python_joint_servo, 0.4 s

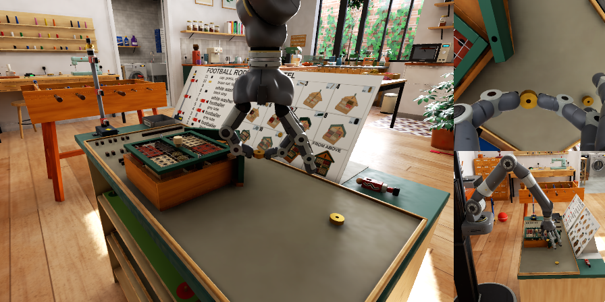R joints 11 37 6 111 -15 37 44, 570 -52 115, 2 1 -100, 57 -82 0, 22, tips 0 -25 158, 30 100 174, 0 20 160, -30 100 174. Torso joints 768. Camera 186 -328 309, 67 65 -36, 69 -72 0
arm.servo_j([0.199, 0.640, 0.107, 1.932, -0.261, 0.648, 0.765])
arm.gripper.move(0.022)
arm.move_thumb(0.000, -0.025, 0.158)
arm.move_index(0.030, 0.100, 0.174)
arm.move_middle(0.000, 0.020, 0.160)
arm.move_ring(-0.030, 0.100, 0.174)
torso.move(0.768)

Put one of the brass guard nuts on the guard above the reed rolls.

arm.servo_j([0.102, 0.525, 0.140, 2.100, -0.247, 0.584, 0.920])
arm.gripper.move(0.007)
arm.move_thumb(0.000, -0.022, 0.157)
arm.move_middle(0.000, 0.016, 0.158)
torso.move(0.767)
